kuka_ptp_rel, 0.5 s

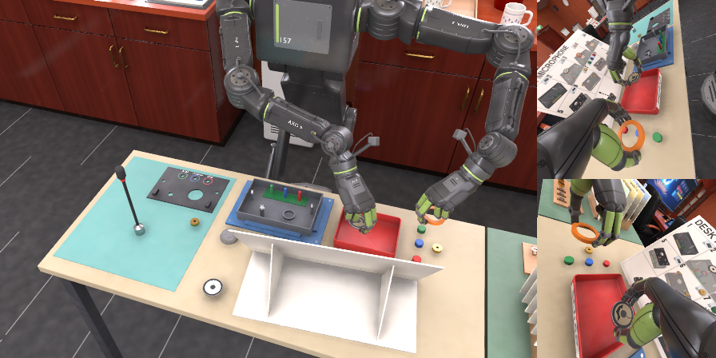R joints 67 -19 -92 55 46 -51 40, 461 268 870, 0 0 -100, 69 72 0, 44, tips 15 16 124, 24 75 126, 6 75 125, -10 42 56, -22 42 51. L joints 69 85 -92 88 126 -47 -70, 410 448 899, 0 0 -100, -62 79 0, 51, tips 15 -12 124, 24 -78 125, 6 -78 125, -10 -43 56, -22 -42 51. Torso joints 472. Base. Camera 1281 319 1789, -68 -24 -69, -32 95 -2

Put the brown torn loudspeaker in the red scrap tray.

R: PTP_REL {A1 -2.70, A2 -0.85, A3 -0.98, A4 -3.36, A5 -1.44, A6 2.78, A7 -0.80}
R: GRIP(29.0)
L: GRIP(36.1)
